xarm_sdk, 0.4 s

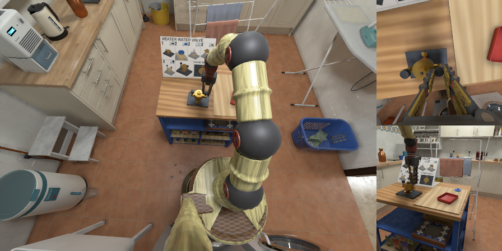R 677 60 123, 0 0 -100, -19 -98 0, 25. Camera 40 193 956, 41 0 -91, 0 -100 0
arm.set_servo_cartesian([676.7, 60.2, 123.1, -179.9, 0.0, -11.1])
arm.set_gripper_position(160)

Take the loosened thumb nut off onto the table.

arm.set_servo_cartesian([676.8, 59.2, 125.3, -180.1, -0.1, -7.1])
arm.set_gripper_position(95)
